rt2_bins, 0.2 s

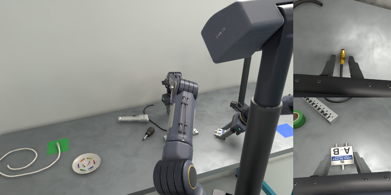R 553 114 20, -1 64 -77, 100 1 0, 54. L 667 418 15, 12 13 -98, 74 -67 1, 32. Camera -459 33 802, 78 37 -50, 40 -92 -6

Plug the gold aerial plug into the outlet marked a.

0 128 128 128 128 128 128 152 128 128 128 128 128 128 255
